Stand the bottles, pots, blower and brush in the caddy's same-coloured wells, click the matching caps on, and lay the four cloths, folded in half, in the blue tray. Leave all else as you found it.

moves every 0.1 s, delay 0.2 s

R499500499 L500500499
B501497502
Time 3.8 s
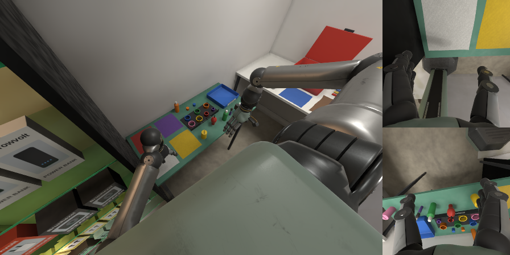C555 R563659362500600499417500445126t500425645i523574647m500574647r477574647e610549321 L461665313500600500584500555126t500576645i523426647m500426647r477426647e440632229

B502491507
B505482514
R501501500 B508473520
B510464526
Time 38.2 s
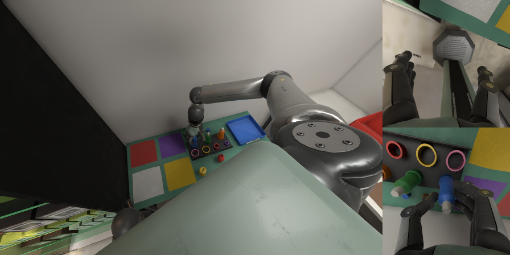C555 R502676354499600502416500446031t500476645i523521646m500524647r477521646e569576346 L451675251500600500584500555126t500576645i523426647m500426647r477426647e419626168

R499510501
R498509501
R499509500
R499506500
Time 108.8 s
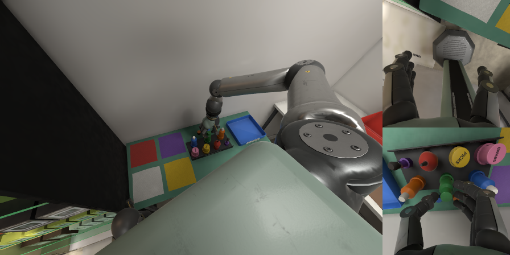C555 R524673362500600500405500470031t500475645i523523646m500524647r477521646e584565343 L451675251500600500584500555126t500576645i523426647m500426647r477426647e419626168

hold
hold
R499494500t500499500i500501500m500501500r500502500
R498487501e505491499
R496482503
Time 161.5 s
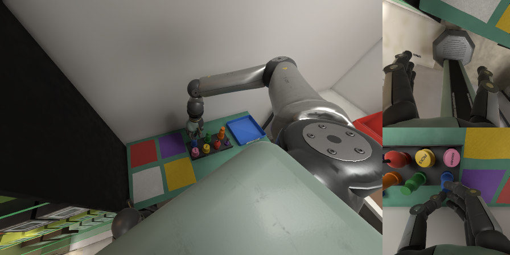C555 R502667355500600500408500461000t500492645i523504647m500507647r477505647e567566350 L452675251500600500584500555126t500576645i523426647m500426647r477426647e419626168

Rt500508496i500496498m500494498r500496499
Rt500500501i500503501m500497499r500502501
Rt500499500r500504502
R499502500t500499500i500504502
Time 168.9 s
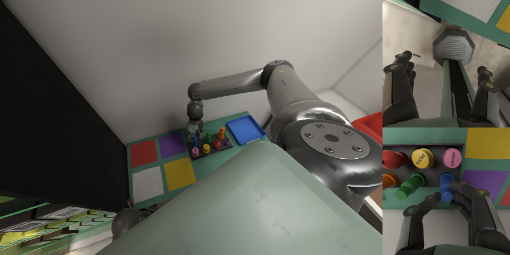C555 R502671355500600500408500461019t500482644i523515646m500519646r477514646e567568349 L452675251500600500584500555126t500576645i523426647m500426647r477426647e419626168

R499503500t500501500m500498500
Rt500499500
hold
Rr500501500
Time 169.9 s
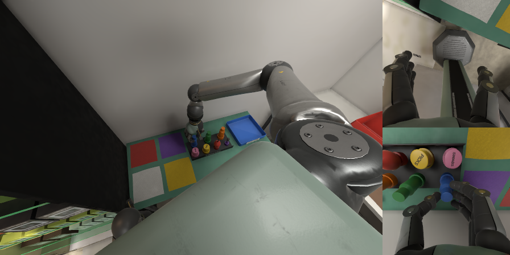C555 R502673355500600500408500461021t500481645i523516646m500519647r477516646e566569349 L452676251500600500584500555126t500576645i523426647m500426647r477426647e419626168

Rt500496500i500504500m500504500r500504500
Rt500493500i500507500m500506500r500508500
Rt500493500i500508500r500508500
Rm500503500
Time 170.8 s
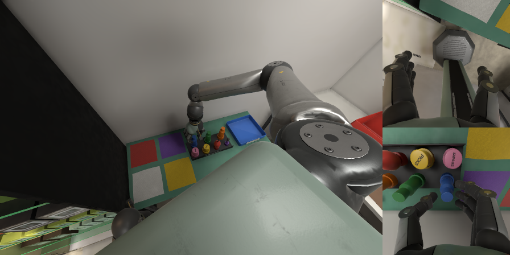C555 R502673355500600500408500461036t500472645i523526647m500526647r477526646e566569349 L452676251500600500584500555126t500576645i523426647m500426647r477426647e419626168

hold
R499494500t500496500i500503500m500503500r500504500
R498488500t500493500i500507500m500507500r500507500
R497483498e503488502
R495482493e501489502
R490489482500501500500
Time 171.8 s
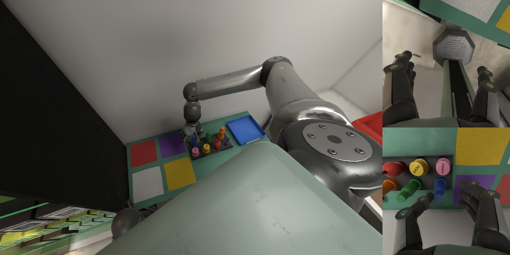C555 R498665346500600501407500463050t500466645i523533647m500533647r477533646e565566350 L451675251499600500584500555126t500576645i523426647m500426647r477426647e419626168

R479505461499503500500e475502504
R480507461500503500500e470503503
R481511463500504500500e468505501
R484516470e473510498
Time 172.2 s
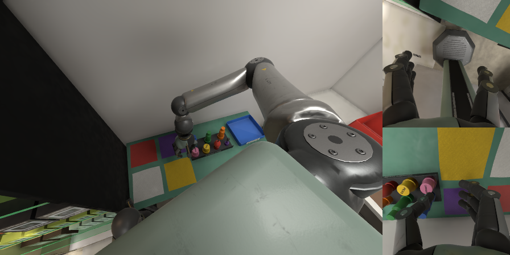C555 R489668329500600500405500468050t500466645i523533647m500533647r477533646e552568352 L452675251500600500584500555126t500576645i523426647m500426647r477426647e419626168

R487520476
R491525482
R492528486
R493527489
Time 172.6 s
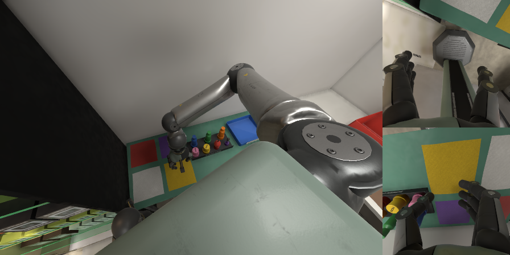C555 R484674317500600500404500471050t500466645i523533647m500533647r477533646e539572352 L452675251500600500584500555126t500576645i523426647m500426647r477426647e420626168

R494524490
R495517493
R496512495
R498507498
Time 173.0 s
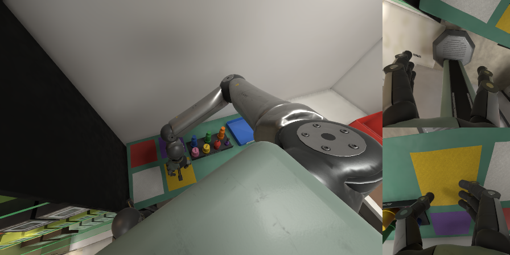C555 R481686311500600500404500471050t500466645i523533647m500533647r477533646e534581349 L452675251500600500584500555126t500576645i523426647m500426647r477426647e419626168

hold
hold
R499505501500501500500
R499511501
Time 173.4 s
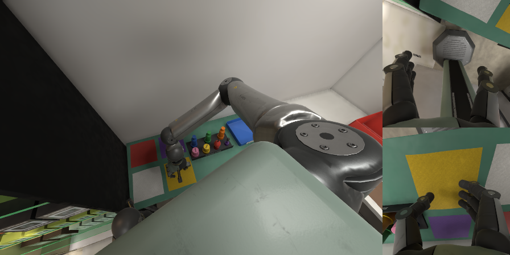C555 R481688311500600500404500471050t500466645i523533647m500533647r477533646e533583348 L452675251500600500584500555126t500576645i523426647m500426647r477426647e419626168

R500515500
R500515501
R499513501
R499510501
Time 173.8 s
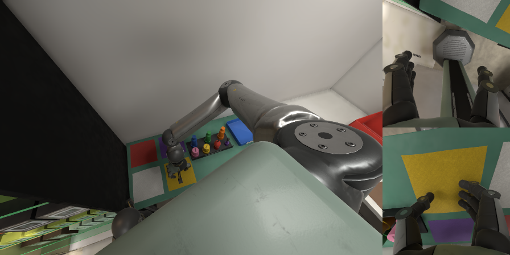C555 R481692311500600500404500472050t500466645i523533647m500533647r477533646e534585347 L452675251500600500584500555126t500576645i523426647m500426647r477426647e419626168

R499507500
R499505500
R499504500e500498501
R499505501
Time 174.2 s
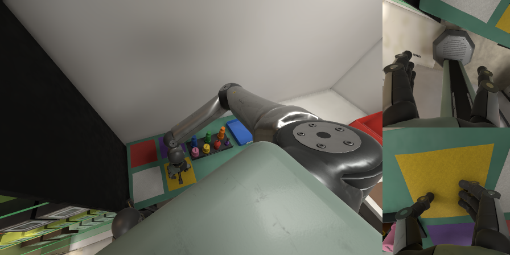C555 R481697311500600500404500472049t500466645i523533647m500533647r477533646e534587346 L452675251500600500584500555126t500576645i523426647m500426647r477426647e419626168

R499506501
hold
hold
R500504501m500500501
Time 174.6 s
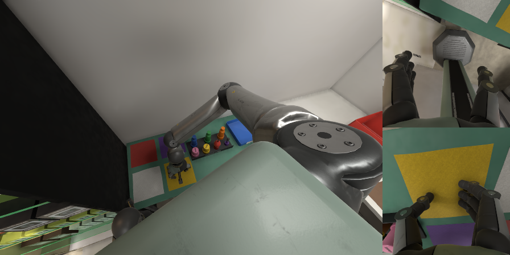C555 R481697311500600500404500472050t500465645i523532646m500532646r477533646e533587347 L452675251500600500584500555126t500576645i523426647m500426647r477426647e419626169

R500503501t500506499i500497500m500497500r500497500
Rt500512498i500494499m500494499r500494499
Rt500516497i500492499m500491499r500492499
Rt500514497i500491499m500491499r500493499
Rt500511497i500490499m500490499r500493499
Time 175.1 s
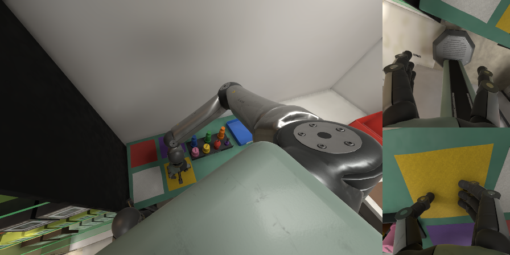C555 R481697311500600500404499472046t500468644i523532646m500532646r477531646e533587346 L452675251500600500584500555126t500576645i523426647m500426647r477426647e420626168

Rt500508498i500491499m500489499r500493499
Rt500507499i500492499m500489499r500494500
Rt500506499i500494499m500490498r500495499
R501502500t500505500i500494500m500490499r500495500
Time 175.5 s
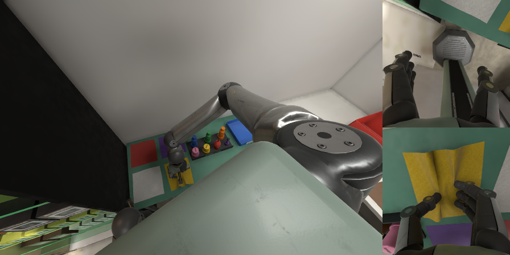C555 R481697311499600500404499472029t500481641i523524645m500528646r477523645e533587346 L452675251500600500584500555126t500576645i523426647m500426647r477426647e420626168

Rt500505500i500495500m500491499r500495500
Rt500502500
Rt500499501
Rt500497502i500498500m500499501r500500501
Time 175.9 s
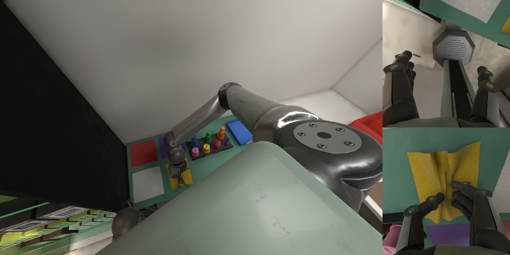C555 R481697311499600500404500472012t500488641i523517645m500518645r477516645e533587346 L452675251500600500584500555126t500576645i523426647m500426647r477426647e420626168

Rt500496503
Rt500495503i500499501m500501501r500501501
Rr500501501
hold
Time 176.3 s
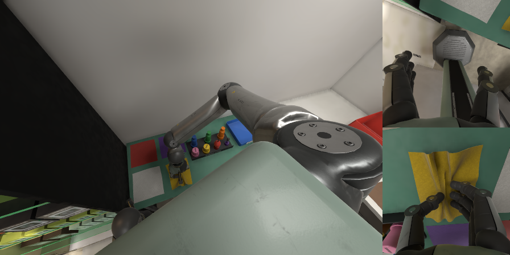C555 R481697311500600500404500472011t500486643i523517646m500515645r477515646e533587346 L452675251500600500584500555126t500576645i523426647m500426647r477426647e419626168

hold
Rt500498501
Rm500501501
Rt500496501i500501501m500503501r500503501
Rt500493501i500505501m500506501r500506501
Rt500490501i500507500m500509500r500509500
Rt500491501i500508500r500509500
Rt500491501i500508501m500508501r500508501
Rt500491501i500507501m500506501r500506501
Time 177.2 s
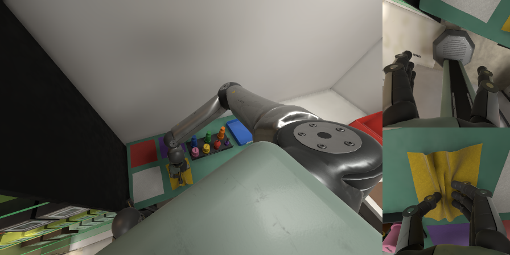C555 R481697311500600500404500472022t500480644i523519646m500519646r477519646e533587346 L452675251500600500584500555126t500576645i523426647m500426647r477426647e419626168

Rm500505501r500505501
Rt500491501i500507501m500506501r500506501
Rt500489501i500510501m500509501r500509501
Ri500510501m500510501r500509501
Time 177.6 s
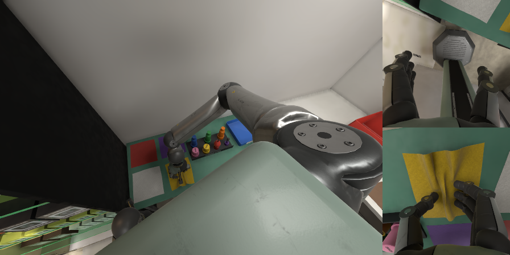C555 R481697311500600500404500472031t500475644i523523646m500524646r477524646e533587346 L452675251500600500584500555126t500576645i523426647m500426647r477426647e419626168

Rt500491501i500509501m500509501r500509501
Rt500491501i500509501m500509501r500509501
Rt500490500i500511500m500510500r500510500
Rm500510500r500510500
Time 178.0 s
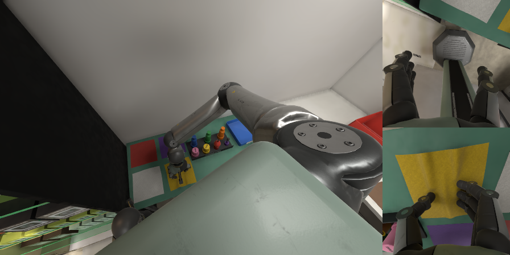C555 R481697311500600500404500472044t500467645i523529646m500530646r477529646e533587346 L452675251500600500584500555126t500576645i523426647m500426647r477426647e419626168

Rt500489500i500512500m500512500r500512500
Rt500490500i500510500m500510500r500511500
Ri500508501
Rt500503500i500499500m500499500r500499500
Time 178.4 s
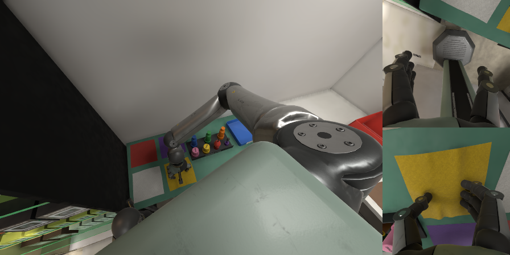C555 R481697311500600500404500472057t500462645i523537646m500537646r477536646e533587346 L452675251500600500584500555126t500576645i523426647m500426647r477426647e419626168

Rt500513499i500493500m500492500r500492500
Rt500520497i500489499m500488499r500488499
Rt500519497r500489499
Rt500515497i500491499m500491499r500491499
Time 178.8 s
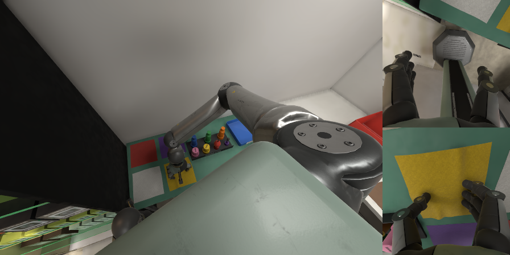C555 R481697311500600500404500472060t500461645i523539646m500538646r477538646e533587346 L452675251500600500584500555126t500576645i523426647m500426647r477426647e419626168

Rt500507499i500492500m500493500r500493500
Rt500502501
Rt500498502m500497501
hold
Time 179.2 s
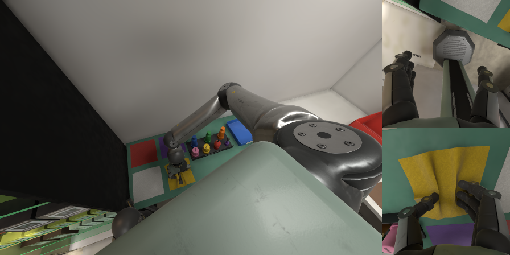C555 R481697311499600500404499472033t500477642i523531646m500528645r477529646e533587346 L452675251500600500584500555126t500576645i523426647m500426647r477426647e420626168

Ri500495500
Rt500498501r500499501
hold
Rt500498501
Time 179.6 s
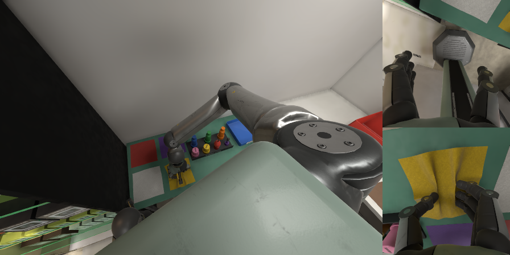C555 R481697311499600500404499472034t500475644i523528646m500527646r477526646e533587346 L452675251500600500584500555126t500576645i523426647m500426647r477426647e419626168

Rt500498501i500499501
Rt500495501i500502501m500501500r500503500
Rt500490501i500508501m500507501r500508501
Rt500486501i500512500m500511500r500512500
Rt500485500i500513500m500512500r500512500
Rt500486500i500512500m500512500r500512500
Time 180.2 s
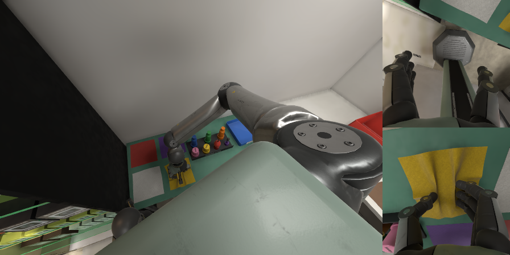C555 R481697311500600500404500472037t500473644i523527646m500528646r477527646e533587346 L452675251500600500584500555126t500576645i523426647m500426647r477426647e420626168

Rt500488500i500510500m500509500r500510500
R498502500t500490500m500508500r500509500
Ri500507500
Rt500492500i500509500m500508500r500509500
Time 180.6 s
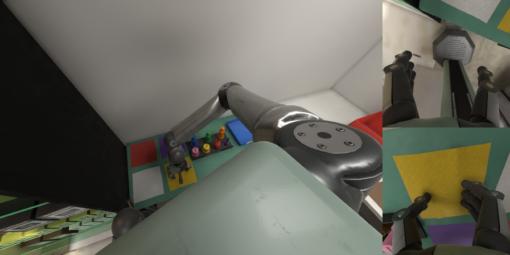C555 R481697311500600500404500472062t500459644i523538646m500539646r477538646e533587346 L452675251500600500584500555126t500576645i523426647m500426647r477426647e419626168

Ri500509500m500508500r500509500
R497501500t500492500i500512500m500510500r500511500
Rt500498500i500510500r500509500
Ri500510500m500508500r500509500
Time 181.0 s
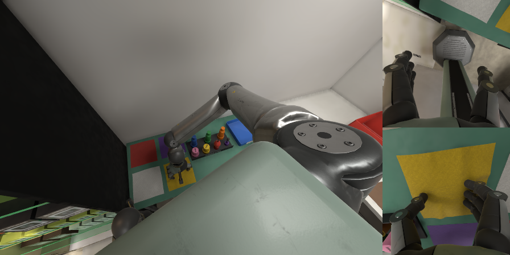C555 R481697311500600500404500472074t500452644i523543646m500544646r477543646e533587346 L452675251500600500584500555126t500576645i523426647m500426647r477426647e419626168

R498500500t500502500
R498497500i500504501m500504501r500504500
R499495500t500505501i500498501m500498501r500498501
R499492500t500511501i500491501m500492501r500492501
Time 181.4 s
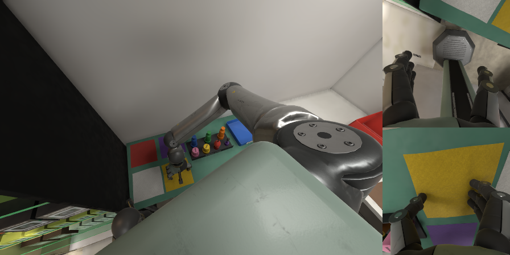C555 R481697311500600500404500472085t500450644i523554646m500553646r477554646e533587346 L452675251500600500584500555126t500576645i523426647m500426647r477426647e419626168

R499491500t500516499i500487500m500488500r500488500
R499494500t500498500i500499500m500499500r500499500
Rt500495500i500500499m500500499r500499500
Ri500499500m500499500r500498500
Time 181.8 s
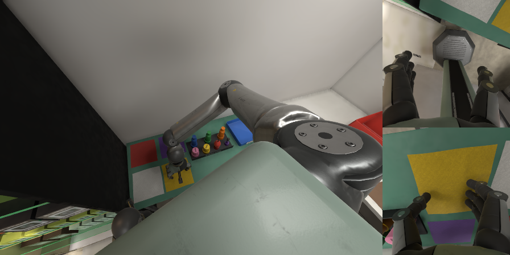C555 R481693311500600500404500472067t500461645i523546647m500546647r477546647e533585347 L452675251500600500584500555126t500576645i523426647m500426647r477426647e419626168

Rt500498500i500495500m500496500
Ri500498500m500498500r500499500
Ri500499500r500499500
Rt500501500i500499500m500499500r500499500 Le491500508
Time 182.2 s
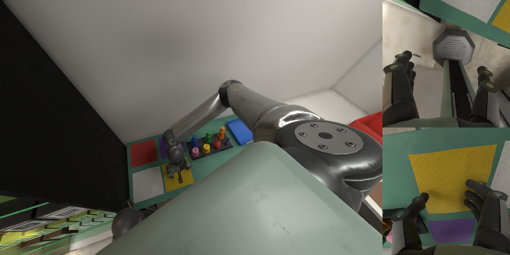C555 R481693311500600500404500472073t500454645i523545647m500545647r477545647e533585347 L452675251500600500584500555126t500576645i523426647m500426647r477426647e419626168

Rt500507500i500496500m500496500r500496500 Le481500514
Rt500500499i500499500m500499500r500499500 Le478499517
Rt500499500i500499500m500499500r500499500 Le479498519
Rt500498500 Le479498520
